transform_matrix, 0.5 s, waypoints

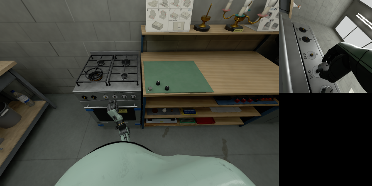R 639 -81 797, 89 -45 1, 28 58 76, 26, tips 20 34 148, 31 79 150, 9 78 149, -14 51 67. Base. Head -29 50. Camera 97 -37 1531, 56 -31 -77, -48 -87 0
matrix: 0.349 0.285 0.893 0.639 0.677 0.582 -0.450 -0.081 -0.648 0.762 0.010 0.797; gripper: 0.026; thumb: 0.020 0.034 0.148; index: 0.031 0.079 0.150; middle: 0.009 0.078 0.149; ring: -0.014 0.051 0.067
base: 0.000 0.000 0.000
head: -0.505 0.874

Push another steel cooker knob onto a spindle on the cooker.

matrix: 0.348 0.285 0.893 0.670 0.678 0.581 -0.450 -0.097 -0.647 0.762 0.009 0.801; gripper: 0.011; thumb: 0.021 0.048 0.144; index: 0.029 0.070 0.147; middle: 0.008 0.072 0.147
base: 0.001 0.000 0.000
head: -0.497 0.874
